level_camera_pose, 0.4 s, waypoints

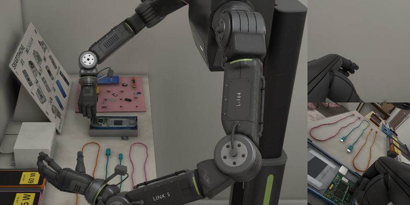R -182 922 1562, 9 100 0, -1 0 -100, 0, tips 18 37 67, 15 40 104, 5 36 63, -8 34 56, -19 32 50. L -204 722 1039, -43 -17 89, 86 23 46, 81, tips 13 10 103, 18 -89 104, 3 -89 105, -11 -90 102, -24 -88 86. Base. Camera 971, 1 48 88, 100 -3 0
R455730641509600500499500400000t500500500i500500500m500500500r500500500l500500500 L449680510457483589586523546081t500500500i500500500m500500500r500500500l500500500 B500500500

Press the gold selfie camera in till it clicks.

R455728641i500498500
